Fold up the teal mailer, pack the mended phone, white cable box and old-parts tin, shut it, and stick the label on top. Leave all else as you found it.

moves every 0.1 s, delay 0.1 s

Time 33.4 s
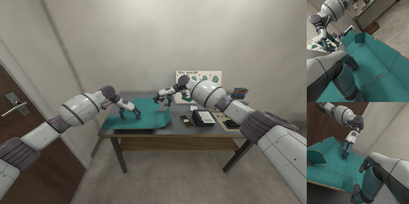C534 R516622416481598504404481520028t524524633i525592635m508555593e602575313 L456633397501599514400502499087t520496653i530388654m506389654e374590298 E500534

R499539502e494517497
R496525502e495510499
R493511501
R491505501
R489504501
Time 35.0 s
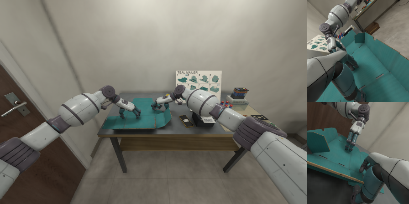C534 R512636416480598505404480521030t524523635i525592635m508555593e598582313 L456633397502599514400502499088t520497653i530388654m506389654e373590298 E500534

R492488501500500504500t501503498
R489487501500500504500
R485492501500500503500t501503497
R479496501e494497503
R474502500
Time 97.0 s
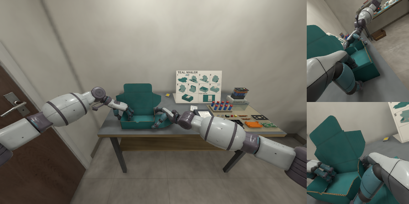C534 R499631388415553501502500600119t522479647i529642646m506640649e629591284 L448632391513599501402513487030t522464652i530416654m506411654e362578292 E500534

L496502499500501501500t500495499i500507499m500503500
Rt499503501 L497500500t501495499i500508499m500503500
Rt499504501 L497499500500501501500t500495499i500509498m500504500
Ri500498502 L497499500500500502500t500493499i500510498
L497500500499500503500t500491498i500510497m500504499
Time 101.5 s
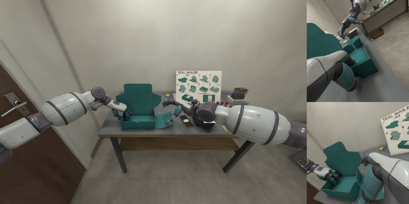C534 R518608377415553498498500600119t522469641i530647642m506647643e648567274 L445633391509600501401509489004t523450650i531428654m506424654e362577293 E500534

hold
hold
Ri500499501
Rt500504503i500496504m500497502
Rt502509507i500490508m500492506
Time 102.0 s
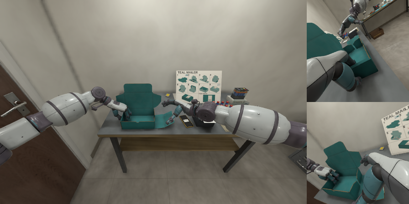C534 R518608377415553497497500600119t522469641i530647643m506647643e648566275 L445633390509600501401509489004t523450650i531428654m506424654e362577293 E500534

Rt500514509i500486509m500488509
Rt500514507m500488508
Rt500509504i500492504m500490505 Lt500479492i498521491
Rt500505502
hold
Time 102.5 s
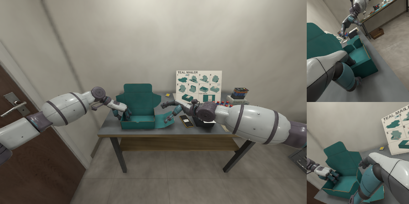C534 R518608377415553497497500600119t522485651i530632653m506633653e648566274 L445633390509600501401509489004t523450650i531428654m506424654e362577293 E500534

hold
R497499498505496495500t500503501i500497501m500496500
R493497496511493491500t500506501i500494500m500493500
R491495495514492489500t500509501i500491500m500490500
R491496494514492489500t499510500i500491499m500489500
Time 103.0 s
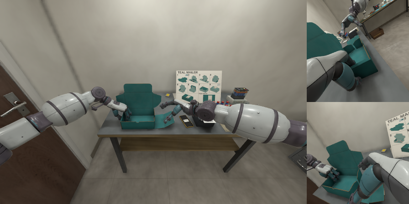C534 R516607376419559497491492599116t522489653i530625655m506627654e647565275 L445633390509600501401509489004t522450651i530428654m506424654e362577293 E500534

R491497495514492489500t499510500i500491500m500489500
R491497494514492489500t500511500i500490500m500489500
R491497494513492489500t500511500i500490500m500489500
R491497494513492489500t500511500i500489500m500489500
R491497494514492489500t500511500i500490500m500489500e496492507
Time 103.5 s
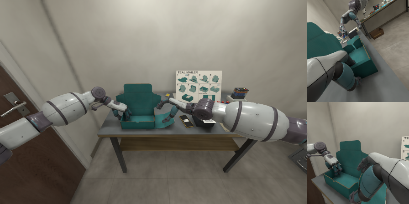C534 R512606373433574504473471592082t521506653i530608654m506609654e646563278 L445633390509600501401509489004t522450651i530428654m506424654e362577293 E500534

R491497494514491489500t500511500i500489500m500489500
R490496494514491489500t500510500i500495500m500495500
R489498494513491489500t500502500i500495500m499495500
R488498495513491490500t500502500i500497500
R487499495513491491500i500498500m500499500
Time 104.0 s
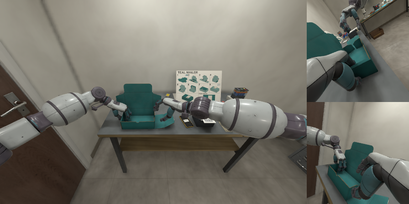C534 R508605371449585515452457577055t521521653i530596654m506596654e644560281 L445633390509600501401509489004t522450651i530428654m506424654e362577293 E500534

R484500495514490491500t501512498i500493499m500497499
R481500496514489492500t500502500i500499500m500499500
R473502498511486495500t500505500i500497500m500498500
R466504500508485499500t499496501i500503501m500500501
R464505503506485502500
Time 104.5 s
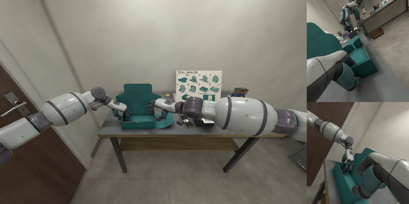C534 R498606369457587526432450553046t522526653i530591654m506593654e639556289 L445633390509600501401509489004t522450651i530428654m506424654e362577293 E500534

R465506504503486504500t500497500i500502500
R465505506502487505500
R461506507502486505500e448446539
R456508507502483505500e438458539 Lt501480492i499522490m500509496
R452510507502481506500e433475537
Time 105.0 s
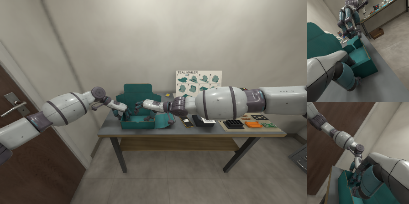C534 R478608372445581520425441530049t521523653i530593655m506593655e620535307 L445633390509600501401509489004t522450651i530428654m506424654e362577293 E500534

R453512507502482506500e435492532
R459522506501485505500e442509526
R468527505501489504500e454519519
R483521501501494502500
R494507500
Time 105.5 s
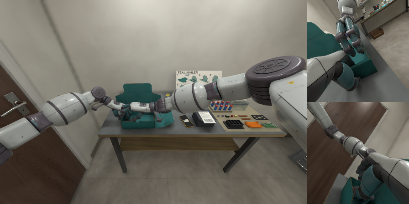C534 R456617375434575504425434505048t520524653i530593655m506593655e588532323 L446633390509600501401509489004t520450651i526428653m506425653e362577293 E500534

Rt502499501
hold
Rt501499500
R500504502
R501508503
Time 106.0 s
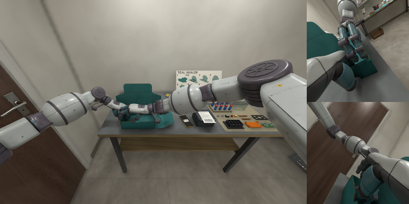C534 R454619375433574504426433504050t521523654i530593655m506593655e586534324 L445633390509600501401509489004t520450651i526428653m506425653e362577293 E500534

R501509502500501500500
R501508501t501500500
R500508500
R500509500t500501500
R501512500
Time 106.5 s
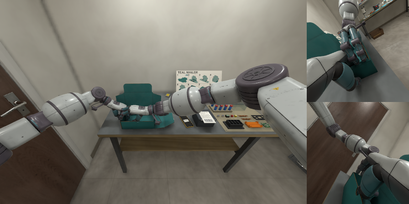C534 R455622376433574504426433504050t522523653i530593655m506594655e586537324 L445633390509600501401509489004t520450651i526428653m506425653e362577293 E500534

R503515499
R504518499t501498500
R504521499i500497500
Rt502495500i500495500m500494500
R501519499t502498500i500497500m500498500
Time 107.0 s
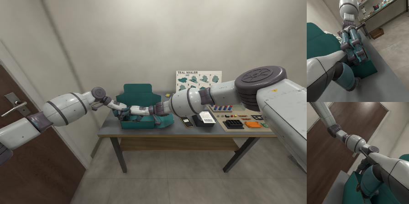C534 R456624377432574504427432503052t520526653i530598655m506599654e586538325 L445633391509600501401509489004t520450651i526428653m506424653e362577293 E500534

Rt502506499i500493499m500495499
Rt502515498i500488499m500490499
Rt502527494i500479497m500484498 Lt504483494i503520492m500507497
Rt503529491i500474495m500482497 Lt503489497i503516494m500505498
Rt502518494i500476496 Lt502493498i502513495m500503498
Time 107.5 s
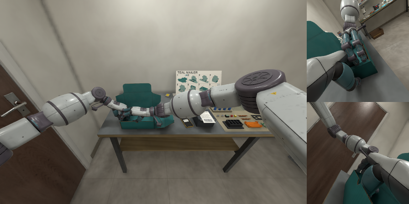C534 R456625377431572504428431503043t522538651i530599655m506604654e587541325 L445633391509600501401509489004t520451651i527428653m506424653e362577293 E500534

Rt500501500i500482497m501488498 Lt502495498i500510496m500502498
Rt497467508i500497500m500493500 Lt502496499i500508497m500502499
Ri500497501m500492501 Lt503497499i500507497m500501499
Rt499474505i500495501m500489501 Lt503498500i500505498m500501500
Rt501486501m501486500
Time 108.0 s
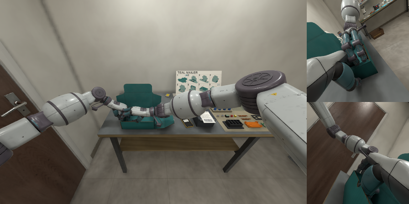C534 R456624377430571504429430504048t521531652i530598655m505602655e587542325 L446633391509600501401509488006t520453652i530429653m505424653e362577293 E500534

Ri501490500m501482499 Li500505499
R499502501500500500500t501495500i501489499m501481498 L499502502
R499502501t500498500i500488498m500479497 Lt502496499
Rt500502500m500482496 Li499506498
Rt500505500
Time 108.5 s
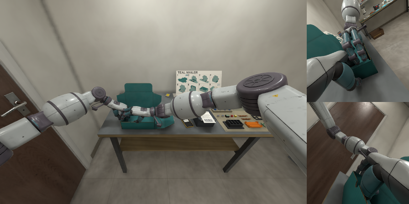C534 R456623376428570505430428503056t522517653i530592655m506596656e589543324 L446633391509600501401509489007t522453652i530428654m505424653e362577293 E500534

Rm500485496
R502511501498500496500 Lt501497499i500506498
R503521501497501493500i500497500 L498502501
R503527501497501492500 L497503501
R502527501497501493500m500482496
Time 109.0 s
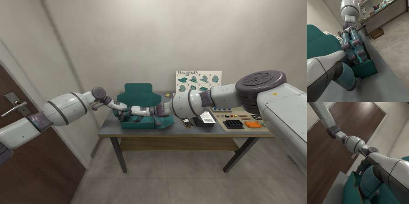C534 R456624377430571505429430503053t522522653i530593655m506597655e588541325 L446633391509600501401509489007t521453652i530428654m505424654e362577294 E500534

Ri500491499m501478495
Ri500489498m501474494
Ri500487498m501472494
Rm500471493
Ri499486498m500470493
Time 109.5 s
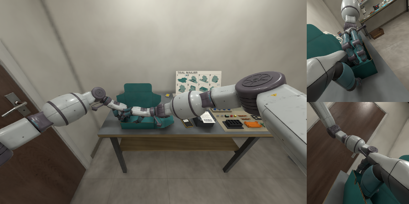C534 R456625377430571505429430503057t522522653i530598655m506602655e588542325 L445633391509600501401509489007t521453652i530428654m505424654e362578294 E500534

Rt500501500i499485498m500469492
Rm501468492
Ri500485498m501467491
R499524502i500484498m501466491
Rm501466490 L498502502t501499500i500503499m500501500
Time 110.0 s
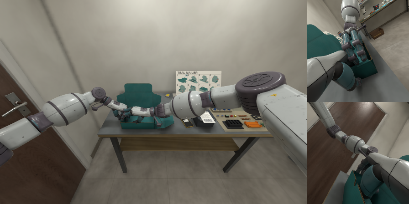C534 R456624377430571505429430503054t522523653i530596654m506599655e588542325 L445633391509600501401509489007t521453652i530428654m505423654e362578294 E500534

Ri499484498m501465489 L499501502500501500500t500499500i500501500m500501500
L499500502500502499500t500501500i500499500m500499500
Rm501465489 L500500502500503499500
Ri499485498m501465488 L500494503500502496500t500501500m500499500
L499477506500501490500t500502500i500499500m500498500
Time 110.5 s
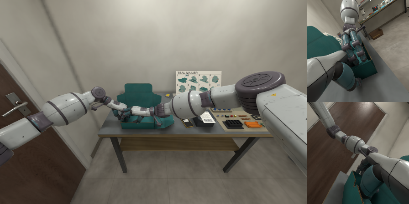C534 R456624378430571504429429503052t522523653i530593655m506597655e588542325 L446632391510600502401510491009t521454652i530426654m505422654e362578294 E500534

L496464508501500485500t500504500i500496500m500496500
L494466508502500483500t500505500e494502493
Rm500465488 L493479506501500482500t500505500i500496500m500499500e495507491
Rm500466487 L493492504501500482500t500505501i500497500
Rm501466487 L492501503501500482500t500504501
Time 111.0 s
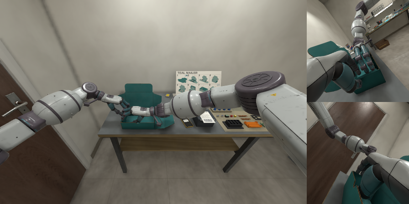C534 R456624378430571504429429503050t522523653i530592655m506596655e587542325 L445616393534594504406534492019t521460652i530422654m505419654e360579291 E500534

Ri500487498m502466487 L492505503501500482500i500498500
Ri501488498 L492507503501500482500t501502500
L492508503501500482500
L493507502501500485500
Le502508497
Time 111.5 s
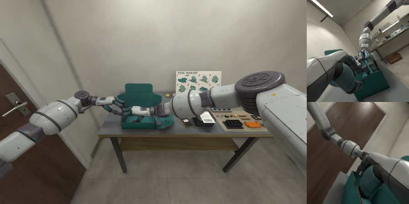C534 R456624378430571504429429503050t522523653i529592655m505595655e587542325 L442615393562578506422563494024t521464653i530419654m505419654e361591286 E500534

Ri500489498
L500504504499500499500
L500504504
hold
Ri501490499m501466487
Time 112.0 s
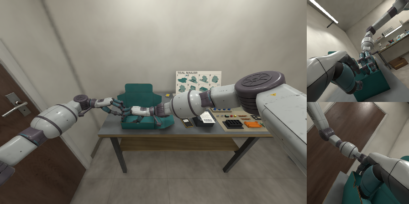C534 R456624378430571504429430503050t522523653i529592654m505595655e587542325 L442615392568573506427568494024t522464653i530419654m505419654e361593285 E500534

hold
L500505504
L500506506
Ri501491499
hold
Rm502465486 L499504504
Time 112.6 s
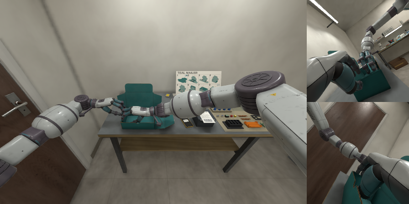C534 R456624378430571504429430503050t522523653i529592654m505595655e587542325 L442616393568573506427568494024t522464653i530419654m505419654e362593285 E500534

hold
Ri501492499
L500505503t500497500i500503500m501503500
L501507503t500496500i500504500
L502508503i500504500m500504500
L503507504t500497500i500504500m500504500
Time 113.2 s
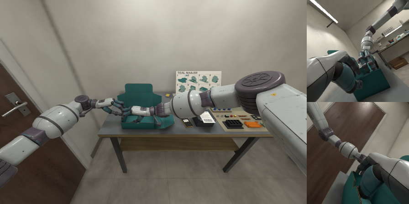C534 R456624378430571504429430504050t522523653i531592654m507595655e587542325 L442617393568573506427568494019t522461653i530422654m506422654e363594285 E500534

Ri499493500 L504505503t500497500i500504500
L505505503i500504500m500504500
Rm500465486 L504508503t499497500i500505500m500504500
L503512503t499497500
L501513503t500497500m500503500
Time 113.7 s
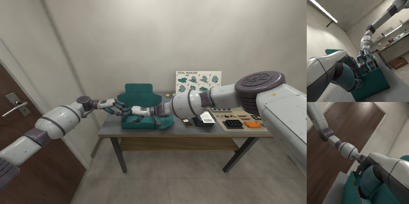C534 R456624378430571504429430503050t522523653i530592655m506595655e587542325 L445619393568573506427568494009t521457653i530428655m506428654e363595286 E500534

Ri500494499 L500514504t501500500m500500501
Ri500494499 L500517504t501497499i500505498m500502499e502502501
L500520504t500497499e501501501
L499520504i499508497m500507497e502503501
Ri500495500 L499520503499500501500t500496499m500507498
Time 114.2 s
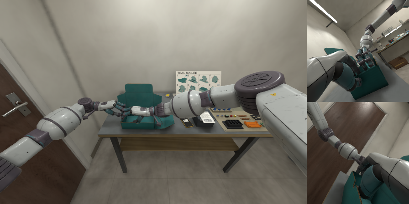C534 R456624378430571505429430503050t522523653i530592654m505595655e587542326 L445621393569572506428569495010t522454652i531425656m506422656e364596286 E500534

L500519504t501496499m501509497
L500515504t502496499i500512497
Lt502496499i500514496m501511496
Rm501465485 Lt502495499i499515496
Li499514496m500510496
Ri501496499 L499509505499501500500t501498500i500506499m500505499
L499504507t500501500i501500500m500499500
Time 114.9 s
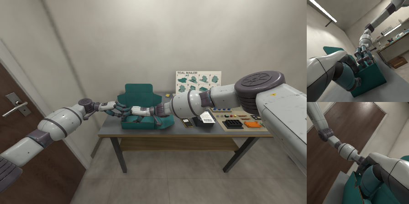C534 R456624378430571504429430503050t522523653i529592655m505595655e587542326 L445623393568573506427568495010t521452651i530423656m506420657e364596286 E500534

L499503507499501500500i500499500
L499503506t499501500
Ri502497501 L499498505t499501500i499500500m500499500
Rm502466487 L498491504t499502500i500499500m500498500
L496487504i500498499m500498499
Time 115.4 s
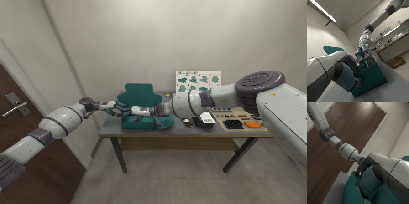C534 R456624377430571504429430502050t522523653i529592654m505595654e587542325 L445622394568574505427568496015t521454652i530421657m506418657e366595287 E500534

L495488504t500502500m500500499
Ri501497500 L496493504t500503501i500499499m500502499
L498499503t501505501i500501499m500504499
Li500502499
Lt500504501
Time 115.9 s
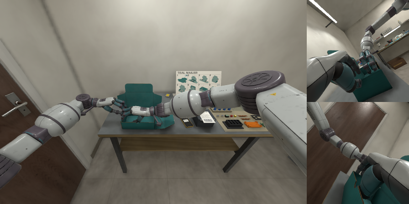C534 R456624378430571504429430503050t522523653i530592654m505595654e587542325 L443616394568574505427568496018t521458652i530419655m506419656e364593287 E500534

Ri501498500 Lt500502501m500503499
Rm502466487 Lt500498501i500504500m500506499
Ri501498501 L500505503t500496500i500505500m500506499
Lt500495500i500505500m500505500
L500505503t500495500i500505500m500504500
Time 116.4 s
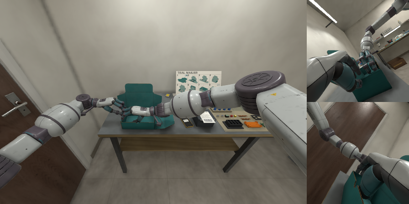C534 R456624378430571504429430503051t522523653i531593655m507596654e587542325 L443616394568573505427568495013t521459653i530425655m506426654e364593287 E500534

Rm500465487 L500504503t500496500i500505500m500503500
L500505503t501495498i499504499m500502499
Ri499498500 L501506503t500500499i500501500m500501500
L501509503t500498500i500502500m500501500e500499501
Ri499498500 L501511503t500492498i500506498m500503499
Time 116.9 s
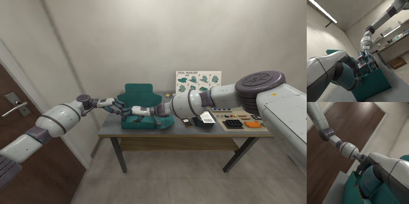C534 R456624378430571504429430504051t522523653i531593655m507596654e587542325 L444617394568573505427568496003t522453652i530430654m506430654e364594287 E500534

L500512503t501485495i499510496m500505498
Ri499498500 L500514503t500502501i500499500m500499500
L500517503499501500500t500505502
Ri499498500 L500518503
hold
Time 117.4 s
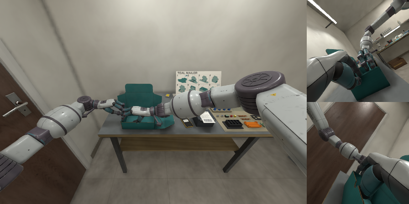C534 R456624378430571505429430503051t522523653i530593655m506596654e587542326 L444619394569573505428569497004t521453653i530429655m506427654e365595288 E500534

Li500502500m500504500
Li500503500m500505500
Ri499498499 Li500504500m500506500
L503518503i500504499m500506499
L503521503i500504499m500506499
Ri499498500 L503524503i500505499m500507498
L502526503
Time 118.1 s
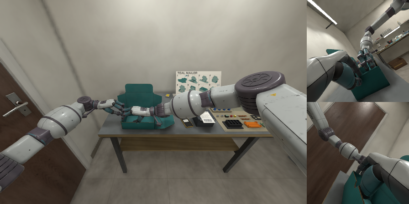C534 R456624378430571505429430503050t522523653i530593654m506595654e587542326 L444619395569572506428569497006t521454654i530428655m506427656e365595288 E500534

Rm501466488 L503527503m501508498
Li499507498m501509497
Lm501510497
Ri500499501 Li500509497m500511496
Rm501466489 Li500509497m500511496
L504527503i500509497m500512496
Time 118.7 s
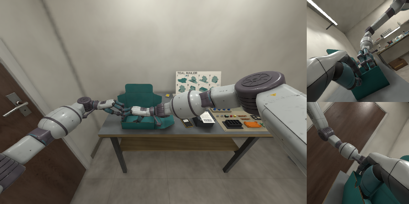C534 R456624378430572505429430504050t522523653i529593654m506595654e587542326 L443620395570571506429570497007t521454654i530427656m506427656e366596288 E500534

L504528503i500509497m501512496
L505529503i500509497m501512496
L505529503i500510497m501512496
L505529503
Ri501499500
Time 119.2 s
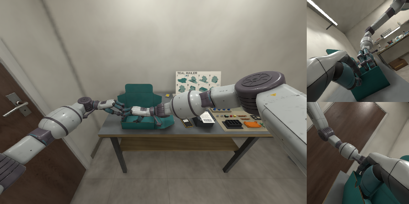C534 R456624378430572505429430503051t522523653i529593655m505596655e587542326 L444620395570571506429570497005t521454654i530429654m506429655e366596288 E500534

Lt500499500m501511496
Lm501511496
Ri501498499 Li499510498
R498514501496502491500 L502522503
R496498501496504489500e495470501 L500513503i499510497
R495485501i501500500e494461500 L499505503i500511496m500512495
R496474501498501495500i500501501m500497499e497463498 L498498503
